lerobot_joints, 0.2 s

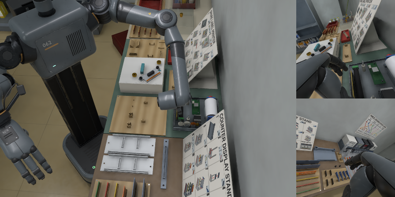R joints 34 71 0 122 69 -97 39, 539 -320 476, 0 0 -100, 100 0 0, 96, tips 17 -13 122, 29 106 123, 6 107 125, -18 107 121. L joints 70 54 -90 77 -100 102 16, 497 303 133, 18 28 -94, 87 -49 3, 70, tips 17 -3 125, 28 -91 125, 6 -88 125, -13 -40 67. Torso joints 735. Base. Camera 1017 -272 1125, -50 39 -77, 65 76 -5
{"right_j1.pos": 33.6, "right_j2.pos": 71.5, "right_j3.pos": -0.2, "right_j4.pos": 122.3, "right_j5.pos": 68.7, "right_j6.pos": -97.5, "right_j7.pos": 39.5, "right_grip.pos": 100, "right_thumb_x.pos": 16.8, "right_thumb_y.pos": -12.7, "right_thumb_z.pos": 121.9, "right_index_x.pos": 29.1, "right_index_y.pos": 106.0, "right_index_z.pos": 123.5, "right_middle_x.pos": 5.6, "right_middle_y.pos": 107.0, "right_middle_z.pos": 124.6, "right_ring_x.pos": -18.0, "right_ring_y.pos": 106.8, "right_ring_z.pos": 121.1, "left_j1.pos": 70.1, "left_j2.pos": 54.5, "left_j3.pos": -90.4, "left_j4.pos": 77.2, "left_j5.pos": -99.7, "left_j6.pos": 101.8, "left_j7.pos": 15.6, "left_grip.pos": 73, "left_thumb_x.pos": 17.2, "left_thumb_y.pos": -3.2, "left_thumb_z.pos": 124.5, "left_index_x.pos": 27.6, "left_index_y.pos": -90.6, "left_index_z.pos": 124.9, "left_middle_x.pos": 5.6, "left_middle_y.pos": -88.4, "left_middle_z.pos": 124.8, "left_ring_x.pos": -13.1, "left_ring_y.pos": -40.3, "left_ring_z.pos": 66.8, "t1.pos": 735.0, "forward.pos": 0.0, "left.pos": 0.0, "turn_left.pos": 0.0}

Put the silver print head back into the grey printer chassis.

{"right_j1.pos": 33.6, "right_j2.pos": 71.5, "right_j3.pos": -0.2, "right_j4.pos": 122.4, "right_j5.pos": 68.7, "right_j6.pos": -97.5, "right_j7.pos": 39.5, "right_grip.pos": 100, "right_thumb_x.pos": 16.8, "right_thumb_y.pos": -12.7, "right_thumb_z.pos": 121.9, "right_index_x.pos": 29.1, "right_index_y.pos": 105.9, "right_index_z.pos": 123.5, "right_middle_x.pos": 5.6, "right_middle_y.pos": 107.0, "right_middle_z.pos": 124.6, "right_ring_x.pos": -18.0, "right_ring_y.pos": 106.8, "right_ring_z.pos": 121.1, "left_j1.pos": 66.8, "left_j2.pos": 64.5, "left_j3.pos": -88.8, "left_j4.pos": 88.7, "left_j5.pos": -95.0, "left_j6.pos": 100.6, "left_j7.pos": 20.3, "left_grip.pos": 57, "left_thumb_x.pos": 17.1, "left_thumb_y.pos": -9.5, "left_thumb_z.pos": 124.1, "left_index_x.pos": 26.5, "left_index_y.pos": -79.8, "left_index_z.pos": 125.0, "left_middle_x.pos": 5.6, "left_middle_y.pos": -76.3, "left_middle_z.pos": 124.8, "left_ring_x.pos": -13.2, "left_ring_y.pos": -39.8, "left_ring_z.pos": 67.0, "t1.pos": 734.9, "forward.pos": 0.0, "left.pos": 0.0, "turn_left.pos": 0.0}
